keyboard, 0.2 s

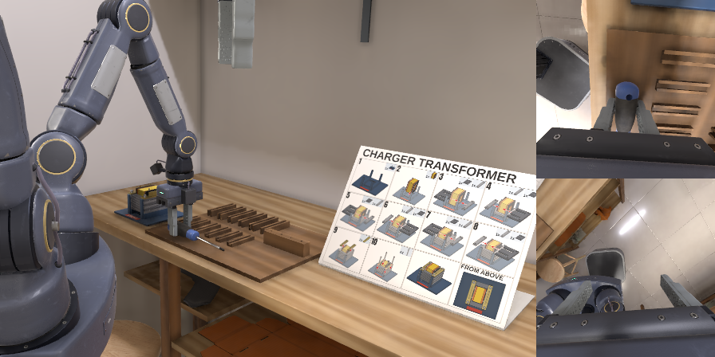R -39 12 615, 0 100 0, 20 0 -98, 110. L -210 461 1268, 0 100 0, 68 0 73, 33. Base. Camera 493, 1 25 97, 100 -3 0

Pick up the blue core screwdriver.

R> a1 L> d9 r25 w7 i3 j3 x33
